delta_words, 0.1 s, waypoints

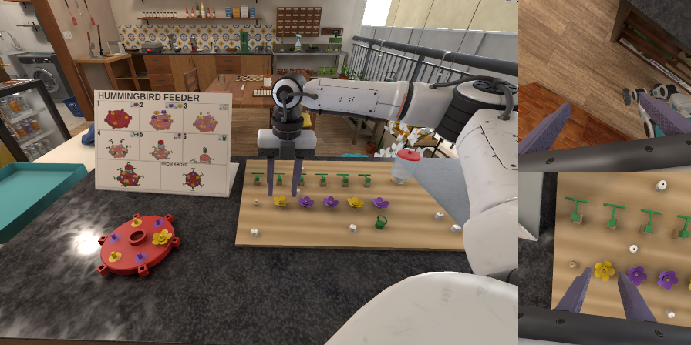R 61 374 463, 0 100 0, 100 0 -2, 51. L -494 159 -136, 0 100 0, 76 0 65, 128. Base. Head -40 34. Camera 437, 0 56 83, 100 0 0

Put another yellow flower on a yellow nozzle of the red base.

R down 15 tipaway 0 L right 0 B500500500 E500500
